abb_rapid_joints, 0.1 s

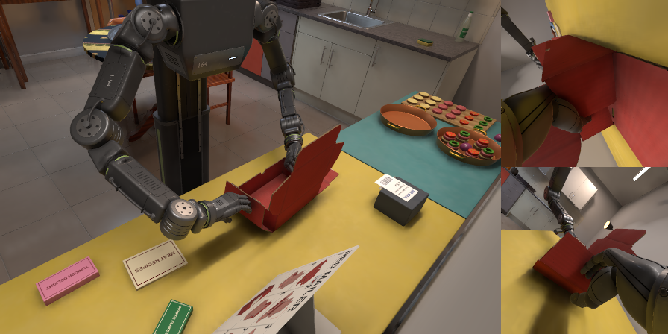R joints 30 47 -46 72 130 -70 -101, 463 -199 88, 1 53 -85, 1 84 53, 37, tips 12 15 105, 17 64 105, 3 64 105, -11 65 103, -23 67 92. L joints -6 36 -36 110 4 -16 -53, 449 115 50, 89 8 -45, -8 100 2, 0, tips 12 -37 102, 19 -47 107, 8 -46 106, -8 -28 96, -23 -40 92. Torso joints 806. Base. Camera 915 -618 718, -56 57 -61, 66 74 8
T_ROB_R: MoveAbsJ [30.3,47.2,-46.0,72.3,130.0,-70.4,-100.6], vmax, fine, tool0;
T_ROB_R: g_MoveTo 36.9;
T_ROB_R: Set_thumb [12.3,14.5,104.6];
T_ROB_R: Set_index [17.2,64.2,105.1];
T_ROB_R: Set_middle [3.2,63.9,104.8];
T_ROB_R: Set_ring [-10.7,64.7,102.6];
T_ROB_R: Set_little [-22.8,66.6,92.0];
T_ROB_L: MoveAbsJ [-5.7,36.1,-36.4,110.0,4.4,-15.7,-52.5], vmax, fine, tool0;
T_ROB_L: g_MoveTo 0.0;
T_ROB_L: Set_thumb [12.0,-37.1,101.8];
T_ROB_L: Set_index [18.7,-46.6,106.7];
T_ROB_L: Set_middle [7.7,-45.6,106.4];
T_ROB_L: Set_ring [-7.7,-27.5,96.0];
T_ROB_L: Set_little [-22.8,-40.0,92.1];
Set_torso [806.2];
Set_base [0.0,0.0,0.0];

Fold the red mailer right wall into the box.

T_ROB_R: MoveAbsJ [32.3,44.6,-48.8,74.8,130.3,-68.9,-98.7], vmax, fine, tool0;
T_ROB_R: Set_thumb [12.4,14.2,104.6];
T_ROB_R: Set_index [17.2,64.3,105.1];
T_ROB_R: Set_middle [3.2,63.5,105.1];
T_ROB_R: Set_ring [-10.7,64.5,102.6];
T_ROB_R: Set_little [-22.8,66.4,92.0];
T_ROB_L: MoveAbsJ [-6.6,34.8,-35.7,109.3,3.1,-15.6,-52.9], vmax, fine, tool0;
T_ROB_L: Set_thumb [17.3,-62.9,85.6];
T_ROB_L: Set_index [15.4,-21.7,94.2];
T_ROB_L: Set_middle [4.0,-34.3,100.2];
T_ROB_L: Set_ring [-9.4,-34.6,100.4];
T_ROB_L: Set_little [-22.6,-39.9,92.1];
Set_torso [804.3];
